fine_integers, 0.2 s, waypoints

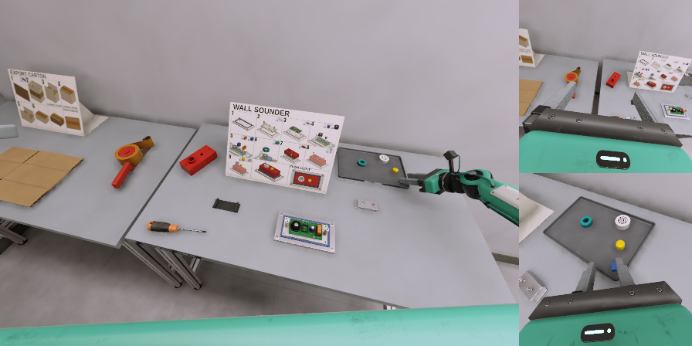R 633 -603 54, 68 34 -65, 45 -89 0, 39. L 442 455 474, 83 -25 -50, -30 -95 -2, 110. Base. Head -2 49. Camera 132 -4 685, 66 -3 -75, -4 -100 0
63333,-60310,5424,-26218,-6228,-11993,3873,44194,45500,47421,25788,-4124,14960,11000,0,0,0,-402,8488

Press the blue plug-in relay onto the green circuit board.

63990,-61504,5188,-26348,-5912,-12118,3873,44180,45515,47419,25783,-4119,14968,11000,3,9,2,-415,8486
